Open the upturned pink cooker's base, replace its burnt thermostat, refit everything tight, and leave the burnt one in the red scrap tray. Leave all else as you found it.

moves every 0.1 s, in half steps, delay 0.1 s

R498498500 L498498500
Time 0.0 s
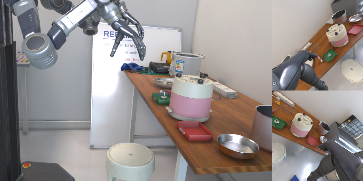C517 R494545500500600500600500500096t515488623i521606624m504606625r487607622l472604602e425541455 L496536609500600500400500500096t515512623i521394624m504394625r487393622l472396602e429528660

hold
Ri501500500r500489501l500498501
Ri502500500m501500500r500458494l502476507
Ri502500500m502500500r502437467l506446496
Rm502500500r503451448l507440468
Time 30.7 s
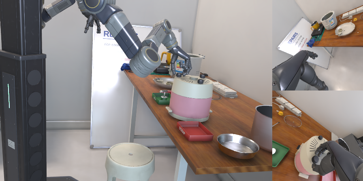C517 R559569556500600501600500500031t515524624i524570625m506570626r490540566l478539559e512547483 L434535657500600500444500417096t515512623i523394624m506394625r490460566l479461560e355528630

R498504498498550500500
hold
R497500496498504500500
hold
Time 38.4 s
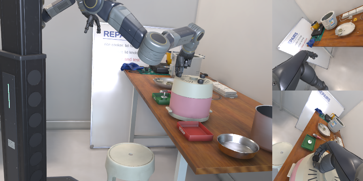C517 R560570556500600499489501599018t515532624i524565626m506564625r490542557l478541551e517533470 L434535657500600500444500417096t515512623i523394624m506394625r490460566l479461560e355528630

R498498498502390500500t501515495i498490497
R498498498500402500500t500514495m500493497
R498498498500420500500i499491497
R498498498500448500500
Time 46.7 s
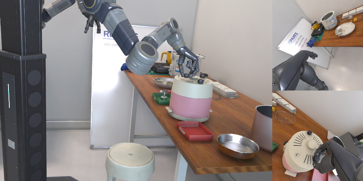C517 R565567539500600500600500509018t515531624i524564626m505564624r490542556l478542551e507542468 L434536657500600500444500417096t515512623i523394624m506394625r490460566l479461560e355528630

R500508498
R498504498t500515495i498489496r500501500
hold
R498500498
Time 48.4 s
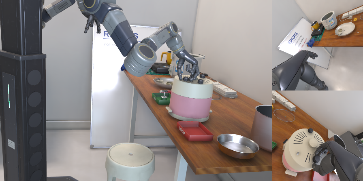C517 R565571539500600499600500507032t514524624i524570625m506571625r490541559l478540553e506543469 L434535657500600500444500417096t515512623i523394624m506394625r490460566l479461560e355528630

R498496500l500500502
R498490500r500500502l500500502
R500480498r500500502
R502462498500502500500r500500502
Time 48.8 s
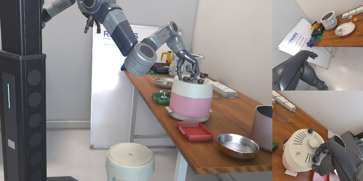C517 R565570539500600499600500507035t515522624i523572625m506572625r490540563l478540557e507543469 L434535657500600500444500417096t515512623i523394624m506394625r490460566l479461560e355528630

R509450495500512500500r500500502l500500501
R534462483500548500500e547476531
R560482470500582500500l501500501e557476554
R568498469500590498500e553482565
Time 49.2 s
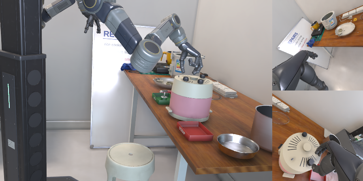C517 R567563538500600500600500499035t515522624i523572625m506572625r490540565l478540558e513539472 L434535656500600500444500417096t515512623i523394624m506394625r490460566l479461560e355528630

R558508473500580498500l501499501e542486560
R533512481500550500500
R511512490
R499508496500504498500
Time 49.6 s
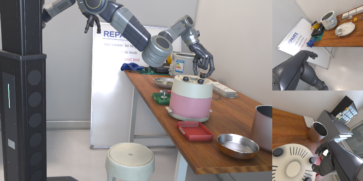C517 R581563532499600500580501440035t515522624i523572625m506572625r490540566l479539560e522536483 L435536657500600500444500417096t515512623i523394624m506394625r490460566l479461560e355528630

hold
hold
hold
hold
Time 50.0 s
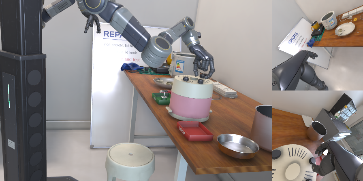C517 R581565532500600500579500438035t515522624i523572625m506572625r490540566l479539560e521537484 L434535656500600500444500417096t515512623i523394624m506394625r490460566l479461560e355528630

hold
hold
R496504501
R496512503
R497520505
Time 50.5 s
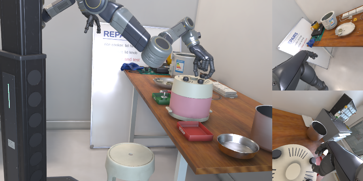C517 R581565532500600500579500439035t515522624i523572625m506572625r490540566l479539560e521537484 L434535656500600500444500417096t515512623i523394624m506394625r490460566l479461560e355528630

R496524503
R496520501
R498512498
hold
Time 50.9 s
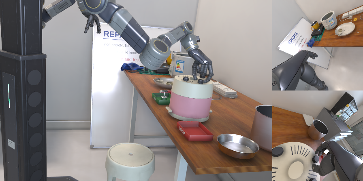C517 R580570533500600500579500439035t515522624i523572625m506572625r490540566l479539560e520539484 L434535657500600500444500417096t515512623i523394624m506394625r490460566l479461560e355528630

R498500498
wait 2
Rt500507500i500493500m500493500
Rt501504500i500499500m500499500
Rt502520495i499491498m500492497r500500498l500501498
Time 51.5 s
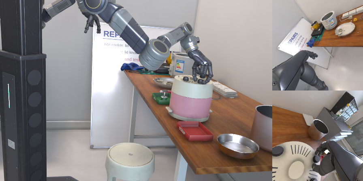C517 R580571533500600500579500439028t515525624i523568625m506568625r490540566l479539560e519540484 L434535657500600500444500417096t515512623i523394624m506394625r490460566l479461560e355528630

Rt500503500i500496500m500496500r500501500l500501500
Rt499495501i501498501m500498501r500500501l500500501
Rt501510497i500497499m500496499r500500499l500499500
Rt503530488i498487495m500488494r500500497l500500498
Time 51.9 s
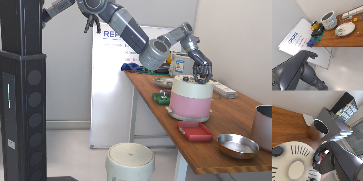C517 R581570533500600500579500439023t515528624i524565625m506566625r490540566l479539560e520540484 L434535657500600500444500417096t515512623i523394624m506394625r490460566l479461560e355528630

Rt504534485i498485494m499485493l501500497
R498498498500488500500t503529487i498487495m499487494r500500497
R498498498500464500500t503531486i498484495m499484494r500500497l501501498
R498498498500436500500t503532485m500483493l501500498e473498445
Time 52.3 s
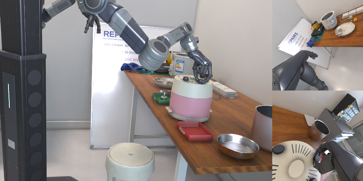C517 R580571533500600500583500444017t516533623i523564624m505565624r490540562l479539557e519540483 L434536657500600500444500417096t515512623i523394624m506394625r490460566l479461560e355528630

R497498496500412500500t503533485i498483494r500500497l500500498
R497498496500396500500t503534484l500500498e455490422
R497500496502392500500t503535482i498483493m500482492r500501497l500500498
R500500498502396500500t503534483i498483494l500501498
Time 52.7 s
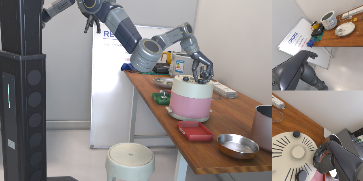C517 R580571533499600499600501509016t516533623i524563625m506565624r490540559l479540554e511539469 L434535656500600500444500417096t515512623i523394624m506394625r490460566l479461560e355528630

R500500498502402500500t502532485i497485494m499484493r500501498l500501498e488468461
R500498498502406500500t502530487i497487496m498485494
R502498498502408500500t502528488i498488496m499486494r500501499l500501499
R502500498500408500500t502526489i498489496m500487495
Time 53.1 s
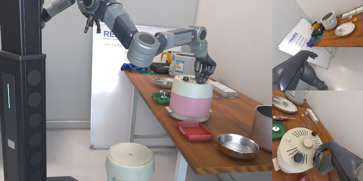C517 R580570532500600500568501573017t516532623i523563625m506565624r490541557l478541552e508533460 L434535656500600500444500417096t515512623i523394624m506394625r490460566l479461560e355528630

R502500500500404500500t501525490m500488495r499501499
R502500500500400500500t501524491i498490497r499501499
R502500502502396502500m499489496
R502500502500392502500
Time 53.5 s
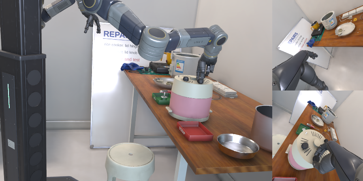C517 R580571532500600499502501600017t516532623i523564625m506565624r490542556l478542551e516528465 L434535656500600500444500417096t515512623i523394624m506394625r490460566l479461560e355528630

R500500502500402500500t500525490e572450584
R501498504500422500500t499526490i498488496m500488495
R499498504500450500500
R499498504500478500500t499527488i498487495m500487494
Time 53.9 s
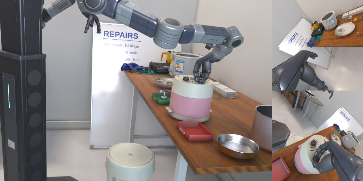C517 R581570532500600500445500584017t517532623i523564625m506565624r490543556l478542551e530519481 L434535656500600500444500417096t515512623i523394624m506394625r490460566l479461560e355528630

hold
Ri499488496m500488495
hold
Rt499514496i499494499m500494498
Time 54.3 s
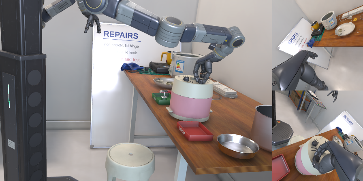C517 R581570532500600500438500578017t517532623i523564625m506565624r490543556l478542551e531518484 L434535656500600500444500417096t515512623i523394624m506394625r490460566l479461560e355528630

Rt500499500i499500500m499500500
Rt500498500i499502500m499501500
Rt500498500i499503500m500503500
Rt499498500i500504500m500504500
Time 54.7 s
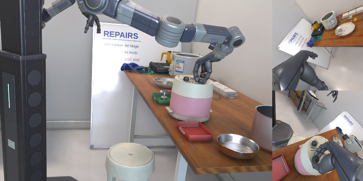C517 R581570532501600500438500578022t518529624i523565625m506566625r490543556l478542551e531518484 L434535656500600500444500417096t515512623i523394624m506394625r490460566l479461560e355528630

Rt498494500i500505500m500505500r500499502l500499501
Rt497493500r500499504l501497503
Rr501497505l501498505
Rt499498500i500501500r500499506l500499503
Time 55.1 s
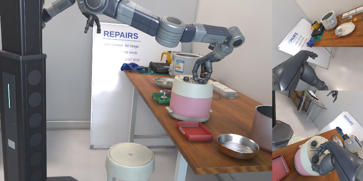C517 R581570533500600500437500578033t516522624i523570625m506571625r490541559l478539553e531518485 L434535657500600500444500417096t515512623i523394624m506394625r490460566l479461560e355528630

Rl500500502
Ri501501500r500501503l500500502
Rm500501500r500500502
Rr500500502l501500502
Rl501500502
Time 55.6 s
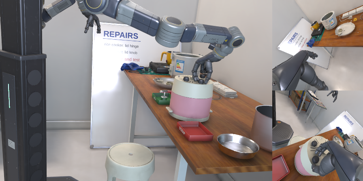C517 R581570532500600500437500578035t515521624i524572625m506571625r490540565l478539557e531518484 L434535656500600500444500417096t515512623i523394624m506394625r490460566l479461560e355528630

hold
Rl500500501
hold
R497498496500502500500t500504500i499499500m500499500
R501498496500506500500t501516497i499493499m500493499r500500498l500501499
R501498496500518500500t500506499i499497500m500498500r500499500l501500500
R499496496500534500500t501516496i499491499m500492498r500500498l501500498
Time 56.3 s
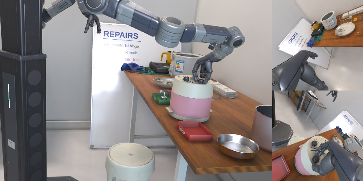C517 R581570532500600500438500579032t515524624i524571625m506571625r490540566l478539559e531518484 L434535656500600500444500417096t515512623i523394624m506394625r490460566l479461560e355528630

R496494499500560500500t499492502i501503501m500503501r500500501l500500501e464524441
R496492499500588498500t499489502i501504501l500500501
R496492499500602498500t500488502
R496496499500606500500t500497500i500502500e433538434
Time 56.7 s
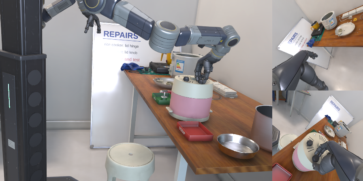C517 R582570531500600499479501598029t515525624i524570626m506569625r490540565l479539559e523523472 L435535656500600500444500417096t515512623i523394624m506394625r490460566l479461560e355528630

R494498503502604500500i500500499e439544457
R493498505502602500500t500503500i500499500e441574495
R495496505502604500500e449596536
R498498500500606500500t500501500e466582552
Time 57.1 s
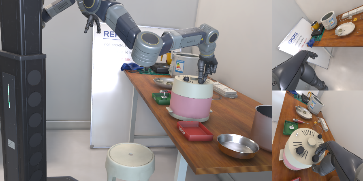C517 R581570532500600499554501584033t515522624i524571625m506571625r490540566l479539559e509535463 L434535656500600500444500417096t515512623i523394624m506394625r490460566l479461560e355528630

R498498500498606500500
R498498500498608500500
R498500500498608500500
R498502500498610500500e543500566
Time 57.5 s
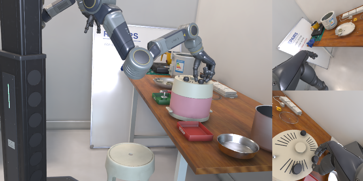C517 R581569532500600500598500520032t515523624i524570626m506571625r490540566l479539559e505548473 L434535657500600500444500417096t515512623i523394624m506394625r490460566l479461560e355528630

R498504502498602500500
R498504502498584500500
R496506501496558501500
R496502499496528501500
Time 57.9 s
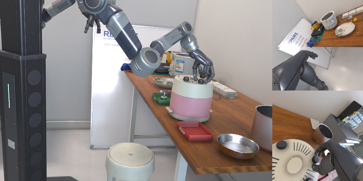C517 R581570532500600501586500449032t515523624i524570626m506571625r490540566l479539559e513548487 L434536657500600500444500417096t515512623i523394624m506394625r490460566l479461560e355528630

hold
R498498498500502502500
R498500498
hold
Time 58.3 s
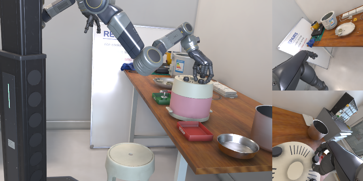C517 R581570532500600500579500439032t515523624i524570626m506571625r490540566l479539559e515547490 L434535656500600500444500417096t515512623i523394624m506394625r490460566l479461560e355528630

R498500500500498500500
Rt500503500i500496500m500498500
Rt500505500i500494500m500495500
Rt500505500i500494500
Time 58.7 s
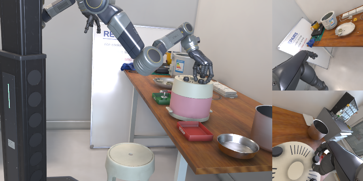C517 R581570532500600500579500439031t515524624i524569626m506570625r490540566l479539559e515547490 L434535657500600500444500417096t515512623i523394624m506394625r490460566l479461560e355528630

Rt500505500i500496500m500495500
Rt500501500i499497499m501500500
Rt500505498i499495498m500499499r500500499l500500499
Rt501510497i499493498m500496498r500500497l501500497
Rt501512497
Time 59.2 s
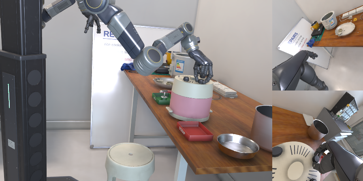C517 R581570532500600500579500439021t515529624i524565626m506566625r490540566l479539559e515547490 L434535656500600500444500417096t515512623i523394624m506394625r490460566l479461560e355528630

Rt501512497i499492498m500495499r500500497l501501497
R498498498500482500500i499491498r500500497e495498483
R498498498500458500500t501512497m500494499r500500497l500500498
R496498499502428500500m500495498r500500497l500500498
